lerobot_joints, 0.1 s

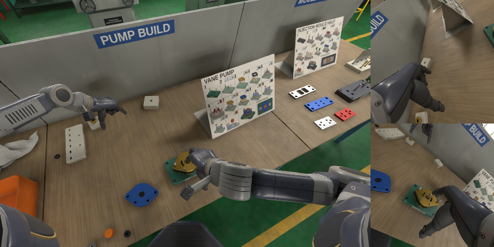R joints 50 50 -117 131 12 -80 63, 317 -42 143, 0 3 -100, 91 41 1, 96, tips 15 -12 123, 24 105 124, 6 106 125, -10 40 66, -21 39 59. L joints 64 85 -108 80 110 -39 -36, 540 299 156, 1 0 -100, -77 64 0, 64, tips 15 8 124, 15 -100 125, 6 -43 74, -10 -40 66, -21 -39 59. Torso joints 653. Base. Head 0 53. Camera 104 0 706, 60 0 -80, 0 -100 0
{"right_j1.pos": 49.9, "right_j2.pos": 50.1, "right_j3.pos": -116.6, "right_j4.pos": 130.8, "right_j5.pos": 11.6, "right_j6.pos": -80.2, "right_j7.pos": 63.0, "right_grip.pos": 100, "right_thumb_x.pos": 14.9, "right_thumb_y.pos": -12.3, "right_thumb_z.pos": 123.0, "right_index_x.pos": 23.7, "right_index_y.pos": 105.5, "right_index_z.pos": 124.4, "right_middle_x.pos": 6.2, "right_middle_y.pos": 106.4, "right_middle_z.pos": 124.9, "right_ring_x.pos": -9.7, "right_ring_y.pos": 40.4, "right_ring_z.pos": 65.8, "right_little_x.pos": -21.0, "right_little_y.pos": 39.0, "right_little_z.pos": 59.2, "left_j1.pos": 63.8, "left_j2.pos": 85.4, "left_j3.pos": -107.6, "left_j4.pos": 80.0, "left_j5.pos": 109.9, "left_j6.pos": -38.9, "left_j7.pos": -35.7, "left_grip.pos": 67, "left_thumb_x.pos": 15.4, "left_thumb_y.pos": 7.5, "left_thumb_z.pos": 124.0, "left_index_x.pos": 15.1, "left_index_y.pos": -100.3, "left_index_z.pos": 125.5, "left_middle_x.pos": 6.3, "left_middle_y.pos": -43.2, "left_middle_z.pos": 74.0, "left_ring_x.pos": -10.3, "left_ring_y.pos": -40.3, "left_ring_z.pos": 66.1, "left_little_x.pos": -21.2, "left_little_y.pos": -39.0, "left_little_z.pos": 59.4, "t1.pos": 652.6, "forward.pos": 0.0, "left.pos": 0.0, "turn_left.pos": 0.0, "pan.pos": 0.0, "tilt.pos": 53.0}

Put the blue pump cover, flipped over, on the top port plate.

{"right_j1.pos": 49.9, "right_j2.pos": 50.2, "right_j3.pos": -116.5, "right_j4.pos": 130.6, "right_j5.pos": 11.8, "right_j6.pos": -80.0, "right_j7.pos": 62.9, "right_grip.pos": 100, "right_thumb_x.pos": 15.0, "right_thumb_y.pos": -11.9, "right_thumb_z.pos": 123.1, "right_index_x.pos": 23.4, "right_index_y.pos": 105.6, "right_index_z.pos": 124.3, "right_middle_x.pos": 6.2, "right_middle_y.pos": 106.6, "right_middle_z.pos": 124.9, "right_ring_x.pos": -9.7, "right_ring_y.pos": 40.4, "right_ring_z.pos": 65.8, "right_little_x.pos": -21.6, "right_little_y.pos": 38.8, "right_little_z.pos": 59.3, "left_j1.pos": 63.6, "left_j2.pos": 85.4, "left_j3.pos": -107.6, "left_j4.pos": 79.9, "left_j5.pos": 109.9, "left_j6.pos": -39.0, "left_j7.pos": -35.8, "left_grip.pos": 67, "left_thumb_x.pos": 15.4, "left_thumb_y.pos": 6.6, "left_thumb_z.pos": 124.0, "left_index_x.pos": 15.2, "left_index_y.pos": -100.5, "left_index_z.pos": 125.4, "left_middle_x.pos": 6.3, "left_middle_y.pos": -43.2, "left_middle_z.pos": 74.1, "left_ring_x.pos": -10.4, "left_ring_y.pos": -40.0, "left_ring_z.pos": 65.7, "left_little_x.pos": -21.6, "left_little_y.pos": -38.7, "left_little_z.pos": 59.6, "t1.pos": 652.5, "forward.pos": 0.0, "left.pos": 0.0, "turn_left.pos": 0.0, "pan.pos": 0.0, "tilt.pos": 53.0}
